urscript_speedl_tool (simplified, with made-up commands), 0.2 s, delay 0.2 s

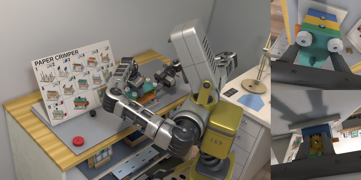R 197 960 1413, -62 50 -60, 70 1 -72, 27. L 98 903 1315, 28 92 28, -70 0 71, 71. Base. Camera 1016, 6 56 82, 99 -10 0

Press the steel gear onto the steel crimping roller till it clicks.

right: speedl(in_tool([0.000, 0.000, 0.000, 0.00, 0.00, 0.00]), a=5)
right: rq_move(165)
left: speedl(in_tool([0.000, 0.000, 0.000, 0.00, 0.00, 0.00]), a=5)
left: rq_move(114)
set_base([0.000, 0.000, 0.00])
